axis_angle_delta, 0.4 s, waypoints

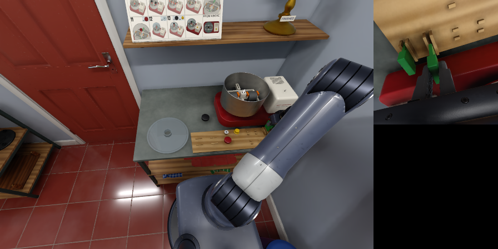R 432 -387 96, 33 0 -94, 3 100 1, 13. Base. Camera 12 144 773, 57 -6 -82, -11 -99 0

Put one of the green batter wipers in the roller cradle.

position: 0.9 2.0 14.6; rotation: -0.67 -0.57 -0.48 0.1; gripper: 0.0
